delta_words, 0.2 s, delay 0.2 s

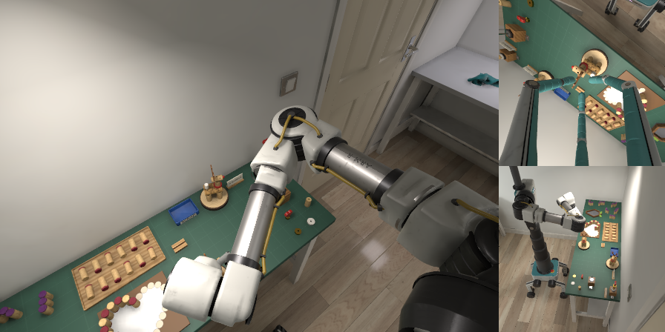R -103 708 245, -4 91 41, -76 23 -60, 33, tips 0 -23 200, 20 11 200, -20 11 200. Base. Camera 940, 0 76 65, 100 0 0

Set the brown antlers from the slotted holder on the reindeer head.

R right 15 near 32 tipaway 16 tipleft 7 open 1t500500500i500500500m500500500 B500500500
